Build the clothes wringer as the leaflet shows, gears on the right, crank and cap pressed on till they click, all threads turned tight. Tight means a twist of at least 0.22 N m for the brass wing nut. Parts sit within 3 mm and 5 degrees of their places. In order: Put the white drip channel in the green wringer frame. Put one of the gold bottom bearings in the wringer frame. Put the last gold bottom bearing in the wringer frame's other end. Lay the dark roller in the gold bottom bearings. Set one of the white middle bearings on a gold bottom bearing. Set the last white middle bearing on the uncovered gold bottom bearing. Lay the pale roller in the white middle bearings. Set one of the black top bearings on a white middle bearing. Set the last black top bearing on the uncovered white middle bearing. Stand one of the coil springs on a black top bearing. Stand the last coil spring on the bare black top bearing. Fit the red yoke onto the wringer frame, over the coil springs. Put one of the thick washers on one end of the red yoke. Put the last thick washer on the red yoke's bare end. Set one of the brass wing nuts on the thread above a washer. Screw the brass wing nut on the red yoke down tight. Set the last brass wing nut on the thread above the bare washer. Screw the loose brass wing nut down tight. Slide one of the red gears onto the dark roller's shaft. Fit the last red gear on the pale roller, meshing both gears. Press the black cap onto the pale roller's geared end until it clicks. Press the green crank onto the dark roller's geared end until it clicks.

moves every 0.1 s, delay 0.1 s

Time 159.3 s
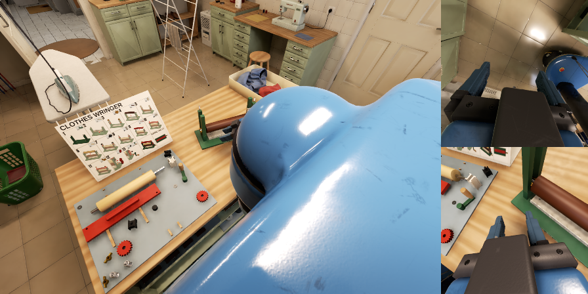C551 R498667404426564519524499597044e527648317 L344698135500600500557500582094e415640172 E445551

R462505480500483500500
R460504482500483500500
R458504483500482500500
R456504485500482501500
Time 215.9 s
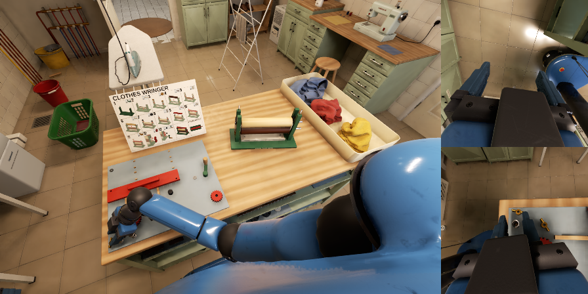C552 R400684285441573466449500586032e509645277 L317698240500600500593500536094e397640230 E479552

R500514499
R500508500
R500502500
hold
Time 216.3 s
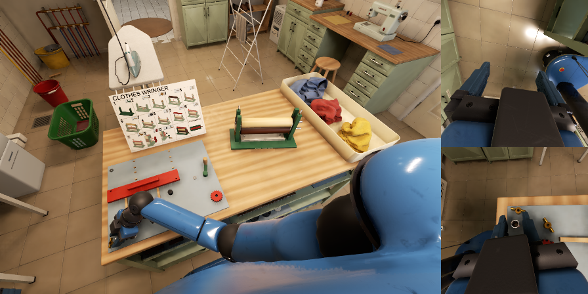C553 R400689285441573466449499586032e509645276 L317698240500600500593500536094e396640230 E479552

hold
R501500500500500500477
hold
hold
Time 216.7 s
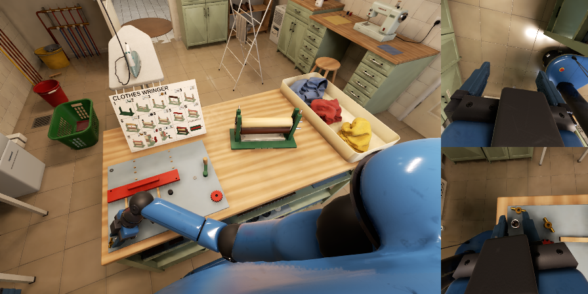C552 R400689285441573466449499586032e509645276 L317698240500600500593500536094e396640230 E479552

hold
hold
hold
hold
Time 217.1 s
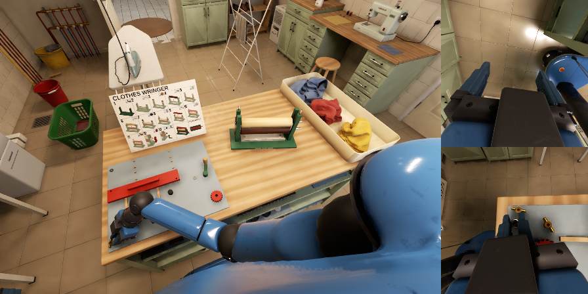C552 R400689285441573466449499586017e509645276 L317698240500600500593500536094e396640230 E479552

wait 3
R500486500
R501472501500501500500
R507466509500504500500
R514465517500507500500
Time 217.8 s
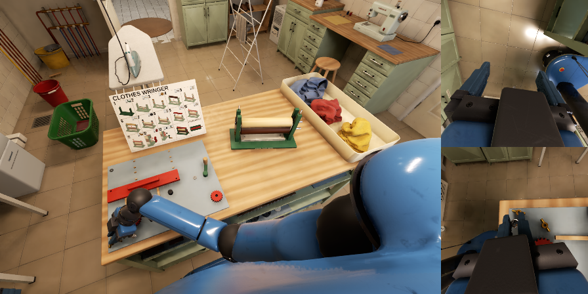C552 R401681286441573467451499587017e509645276 L317698240500600500593500536094e396640230 E479552

R519463523500509500500
R522462526500511500500
R523461528499512500500
R523462528499512500500
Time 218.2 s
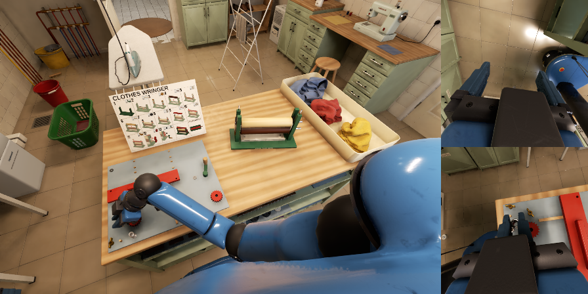C552 R409664296436573476464499593017e514647277 L317698240500600500593500536094e396640230 E479552

R523463528500512499500
R524463529500513499500
R525465531500514500500
R527468534500514500500
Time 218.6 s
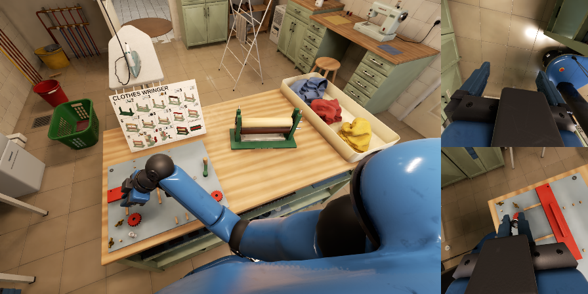C552 R420648309433573489484500599017e517648280 L317698240500600500593500536094e396640230 E479552

R530472536500515500500
R531476538500516500500
R533481539500517500500
R534486540500518499500
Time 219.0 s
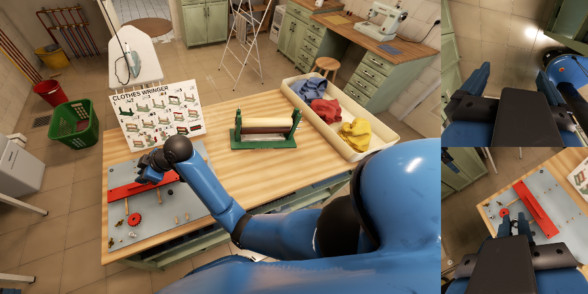C552 R433636325432573505507500600017e518647284 L317698240500600500593500536094e396640230 E479552

R535490541500518499500
R536494542501518500500
R536497542501518500500
R537499542500518500500
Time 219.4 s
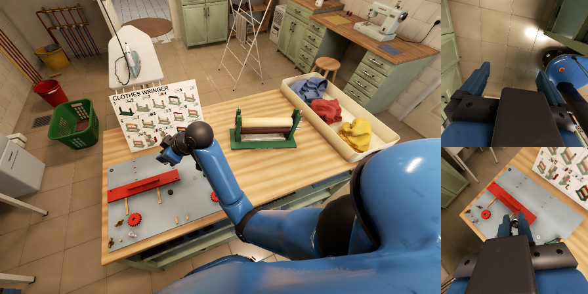C552 R449632343436573523534500594017e522647288 L317698240500600500593500536094e396640230 E479552

R537500542500518500500
R537501542500519500500
R537500541500519499500
R537500541501518499500
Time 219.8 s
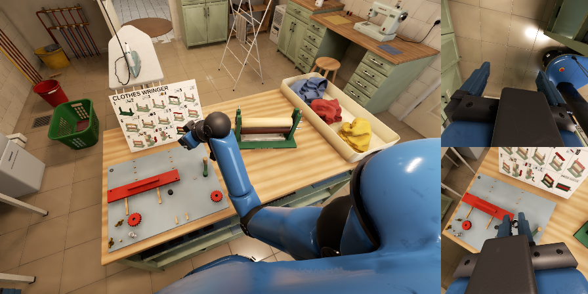C552 R465632362445573540559500581017e526647292 L317698240500600500593500536094e396640230 E479552

R537500541501518500500
R538500540500518500500
R538499540500518500500
R538499541500518500500
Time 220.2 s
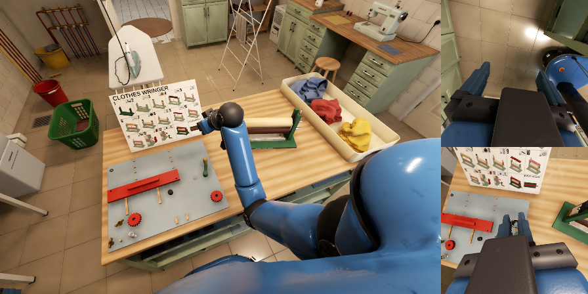C552 R482632381458573553579500562017e529646297 L317698240500600500593500536094e396640230 E479552

R538500540500519499500
R538500540501519499500
R538499540501518500500
R538499539500518500500
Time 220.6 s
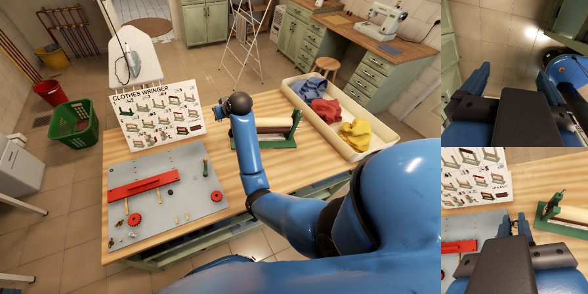C552 R499632399475573563593500537017e531643304 L317698240500600500593500536094e396640230 E479552

R538500539500518500500
R538500538501518500500
R533499532501516499500
R524499525500512499500
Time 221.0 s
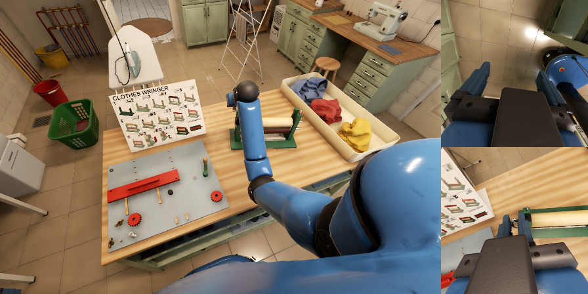C553 R516632416492573568599500511017e534638313 L317698240500600500593500536094e396640230 E479552

R513499514500506500500
hold
hold
hold
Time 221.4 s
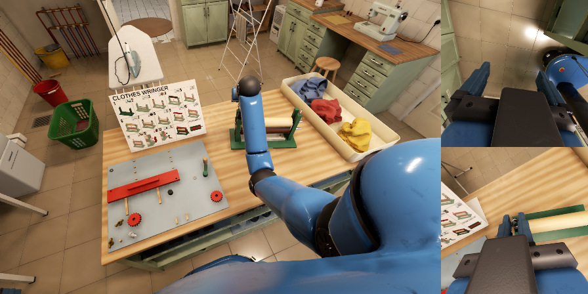C553 R520632421498573568600500503017e534635317 L317698240500600500593500536094e396640230 E479552

hold
R500500500
hold
R500500500
R500500500
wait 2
R500511499
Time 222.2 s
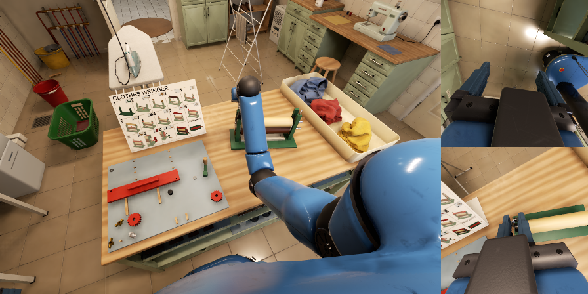C552 R520632421498573568600500503017e534635317 L317698240500600500593500536094e396640230 E479552

R500524499
R500528499
R501526498
R501521498
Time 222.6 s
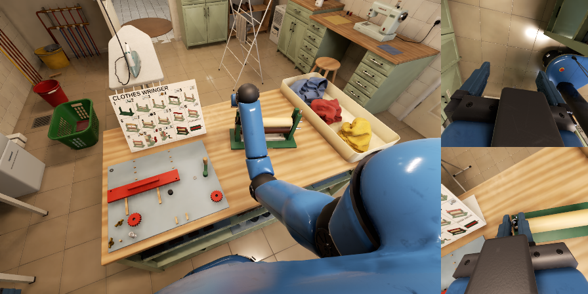C552 R520641421498573568600500503017e535638313 L317698240500600500593500536094e396640230 E479552

R500514499
R500509499
R500508499
R500507500
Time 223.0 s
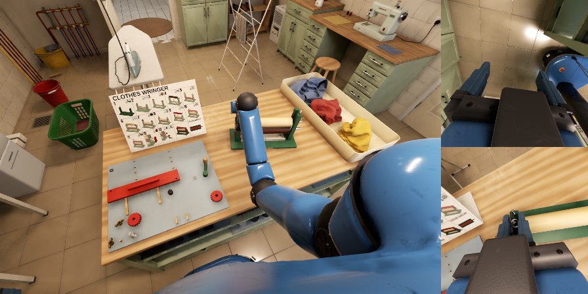C552 R520648420498573568600500503017e536640310 L317698240500600500593500536094e396640230 E479552

R500506500
hold
hold
R500500500
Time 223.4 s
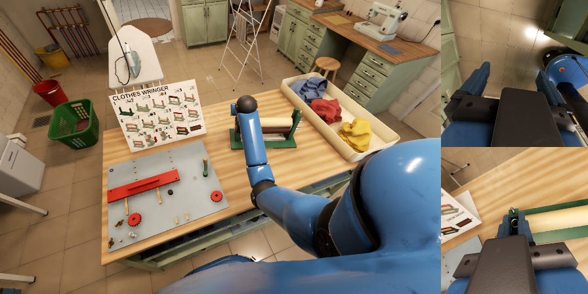C552 R520651420498573568600500503017e536641309 L317698240500600500593500536094e396640230 E479552

hold
R500500500500500500510
R500499500500500500507
hold
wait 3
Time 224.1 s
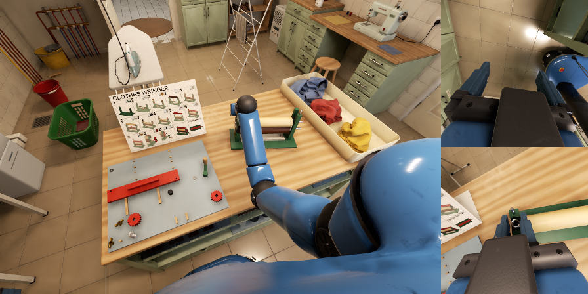C552 R520650420498573568600500503024e536640309 L317698240500600500593500536094e396640230 E479552

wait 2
R501489489500500500508
R500479478
R490483470500495500500
R479493466500490500500
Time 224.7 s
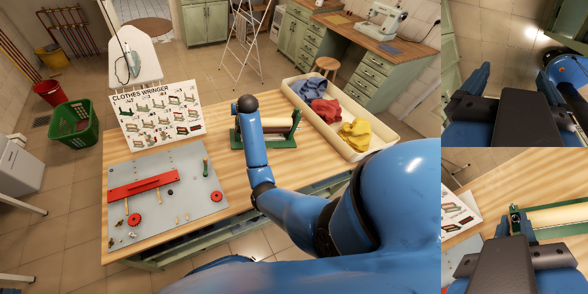C553 R520646415498573568600500503024e536642307 L317698240500600500593500536094e396640230 E479552

R471503463500487500500
R465510462500485500500
R463512462500483500500
R463512461500483500500
